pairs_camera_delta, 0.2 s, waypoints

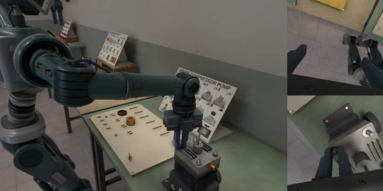R 119 159 664, 0 92 40, 98 -8 19, 12. L -516 -440 1237, 0 92 40, 60 32 -73, 110. Base. Camera 605, 0 -92 -40

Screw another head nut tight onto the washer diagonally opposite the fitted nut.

R: position x=+0 y=+0 z=+0 grip=+15 | L: position x=+0 y=+0 z=+0 | base forward=+0 left=+0 turn_left=+0.0
